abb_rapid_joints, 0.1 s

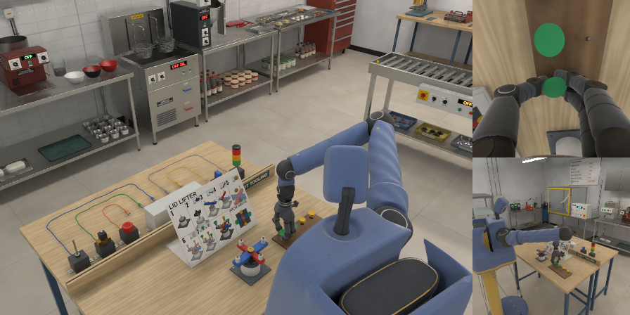R joints 107 47 -124 124 -66 -3 -19, 611 -268 36, 0 0 -100, -100 -4 0, 9, tips 0 -16 176, 15 14 178, -15 16 178. Torso joints 730. Base. Camera -508 672 1372, 72 -44 -53, -53 -85 -1
MoveAbsJ [107.1,47.1,-124.5,123.7,-65.7,-2.6,-19.5], vmax, fine, tool0;
g_MoveTo 8.7;
Set_thumb [0.0,-15.7,176.4];
Set_index [15.2,14.5,178.0];
Set_middle [-15.2,16.4,177.8];
Set_torso [730.1];
Set_base [0.0,0.0,0.0];

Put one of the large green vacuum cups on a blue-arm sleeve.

g_MoveTo 0.0;
Set_thumb [0.0,-7.1,172.9];
Set_index [15.2,10.4,175.8];
Set_middle [-15.2,9.9,175.6];
